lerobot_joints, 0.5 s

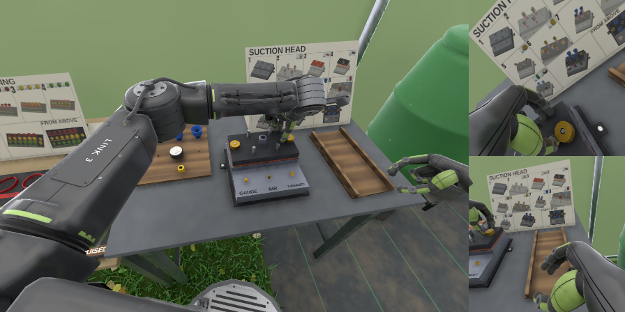R joints 2 61 12 99 -77 66 -170, 445 -351 104, -4 72 -70, 100 8 2, 37, tips 15 21 124, 23 73 125, 7 73 125, -10 40 66, -21 39 59. L joints 90 1 -92 73 53 -90 92, 571 -50 103, 0 1 -100, -94 -33 0, 32, tips 14 -23 124, 24 -70 125, 7 -70 125, -10 -41 66, -21 -39 60. Torso joints 368. Base. Head 10 49. Camera 99 11 514, 65 12 -75, 18 -98 0
{"right_j1.pos": 1.8, "right_j2.pos": 61.1, "right_j3.pos": 11.7, "right_j4.pos": 98.5, "right_j5.pos": -76.5, "right_j6.pos": 65.6, "right_j7.pos": -170.5, "right_grip.pos": 38, "right_thumb_x.pos": 14.9, "right_thumb_y.pos": 20.8, "right_thumb_z.pos": 124.4, "right_index_x.pos": 23.3, "right_index_y.pos": 72.7, "right_index_z.pos": 125.2, "right_middle_x.pos": 6.6, "right_middle_y.pos": 72.6, "right_middle_z.pos": 125.3, "right_ring_x.pos": -9.8, "right_ring_y.pos": 40.2, "right_ring_z.pos": 65.9, "right_little_x.pos": -21.0, "right_little_y.pos": 39.1, "right_little_z.pos": 59.1, "left_j1.pos": 90.1, "left_j2.pos": 0.6, "left_j3.pos": -91.6, "left_j4.pos": 72.8, "left_j5.pos": 53.3, "left_j6.pos": -90.2, "left_j7.pos": 92.1, "left_grip.pos": 34, "left_thumb_x.pos": 14.4, "left_thumb_y.pos": -23.0, "left_thumb_z.pos": 123.9, "left_index_x.pos": 24.0, "left_index_y.pos": -69.9, "left_index_z.pos": 125.0, "left_middle_x.pos": 6.7, "left_middle_y.pos": -70.4, "left_middle_z.pos": 125.1, "left_ring_x.pos": -9.6, "left_ring_y.pos": -40.7, "left_ring_z.pos": 66.1, "left_little_x.pos": -21.3, "left_little_y.pos": -38.7, "left_little_z.pos": 59.9, "t1.pos": 368.4, "forward.pos": 0.0, "left.pos": 0.0, "turn_left.pos": 0.0, "pan.pos": 10.3, "tilt.pos": 48.9}

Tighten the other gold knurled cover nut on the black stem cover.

{"right_j1.pos": 1.7, "right_j2.pos": 61.1, "right_j3.pos": 11.8, "right_j4.pos": 98.4, "right_j5.pos": -76.4, "right_j6.pos": 65.7, "right_j7.pos": -170.7, "right_grip.pos": 39, "right_thumb_x.pos": 15.0, "right_thumb_y.pos": 20.9, "right_thumb_z.pos": 124.4, "right_index_x.pos": 23.3, "right_index_y.pos": 72.7, "right_index_z.pos": 125.2, "right_middle_x.pos": 6.6, "right_middle_y.pos": 72.6, "right_middle_z.pos": 125.3, "right_ring_x.pos": -9.8, "right_ring_y.pos": 40.1, "right_ring_z.pos": 65.9, "right_little_x.pos": -21.5, "right_little_y.pos": 39.2, "right_little_z.pos": 58.6, "left_j1.pos": 89.5, "left_j2.pos": -2.5, "left_j3.pos": -90.9, "left_j4.pos": 75.8, "left_j5.pos": 52.8, "left_j6.pos": -94.3, "left_j7.pos": 96.7, "left_grip.pos": 34, "left_thumb_x.pos": 14.8, "left_thumb_y.pos": -22.8, "left_thumb_z.pos": 123.9, "left_index_x.pos": 24.0, "left_index_y.pos": -70.0, "left_index_z.pos": 124.9, "left_middle_x.pos": 6.8, "left_middle_y.pos": -70.6, "left_middle_z.pos": 125.2, "left_ring_x.pos": -9.7, "left_ring_y.pos": -40.7, "left_ring_z.pos": 65.3, "left_little_x.pos": -21.1, "left_little_y.pos": -38.7, "left_little_z.pos": 60.0, "t1.pos": 368.4, "forward.pos": 0.0, "left.pos": 0.0, "turn_left.pos": 0.0, "pan.pos": 10.3, "tilt.pos": 48.9}
